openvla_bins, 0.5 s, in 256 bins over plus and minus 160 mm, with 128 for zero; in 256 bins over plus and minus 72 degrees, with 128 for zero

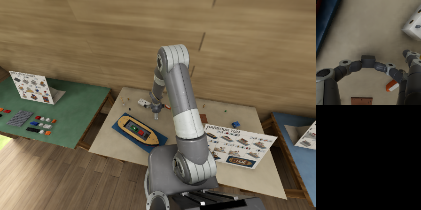R -13 82 1019, -1 55 83, 1 -83 55, 28, tips 0 -27 158, 30 95 176, 0 24 160, -30 95 176. Base. Camera 925, 0 -57 -82

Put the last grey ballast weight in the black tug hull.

128 122 118 128 128 128 21 128 128 128 128 128 128 128 128 128 128 128 128 128 128 128
